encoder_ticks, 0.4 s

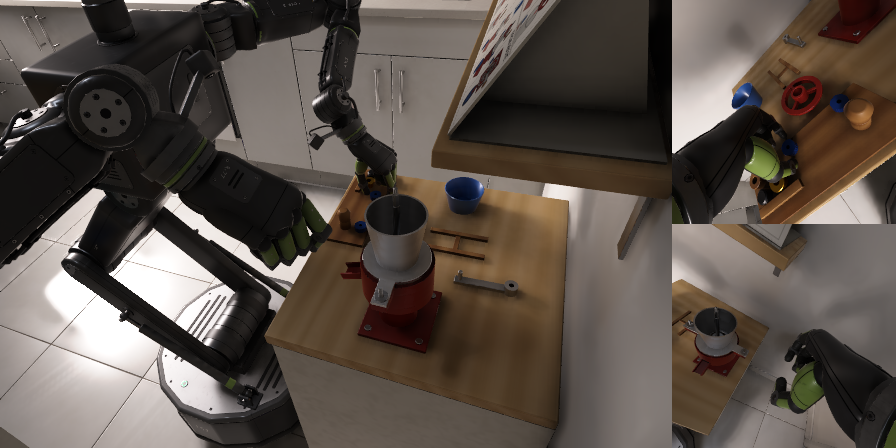R joints 100 69 -69 111 -95 84 -134, 467 -285 324, 0 18 -98, 100 0 0, 16, tips 17 25 106, 17 68 108, 6 44 74, -10 40 66, -22 39 60. L joints 85 55 -114 129 30 -62 85, 412 173 23, 0 1 -100, -99 17 0, 22, tips 15 -21 124, 15 -73 125, 6 -43 74, -10 -40 66, -22 -39 60. Torso joints 341. Base. Camera 687 -588 686, -34 66 -68, 92 37 -10
3182,2832,1267,3312,971,3003,527,16,17,25,106,17,68,108,6,44,74,-10,40,66,-22,39,60,3020,2673,747,3514,2389,1345,3016,22,15,-21,124,15,-73,125,6,-43,74,-10,-40,66,-22,-39,60,341,0,0,2048

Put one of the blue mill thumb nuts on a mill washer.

3182,2832,1267,3312,971,3003,527,16,17,25,106,17,69,108,6,44,74,-10,40,66,-21,39,60,3021,2673,747,3514,2389,1345,3016,12,15,-28,124,15,-66,125,6,-43,74,-10,-41,66,-21,-39,59,341,0,0,2048
